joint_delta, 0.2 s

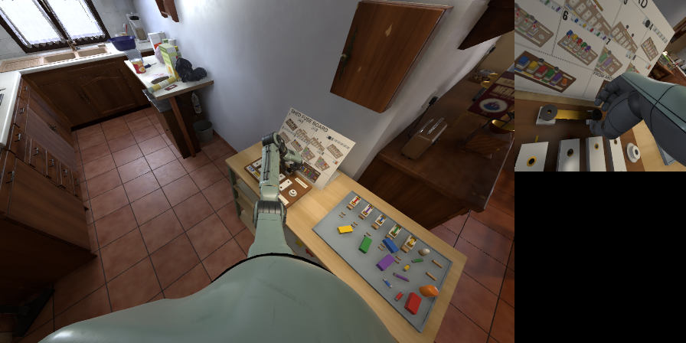R joints -14 41 63 -36 -92 70, 775 56 886, 0 0 -100, 49 -87 0, 34, tips 19 30 149, 31 83 150, 8 83 150, -14 48 79. Torso joints 637. Base. Camera 104 25 1614, 62 21 -76, 32 -95 0

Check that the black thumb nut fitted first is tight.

R501498533506492458499t500500500i500500500m500500500r500500500
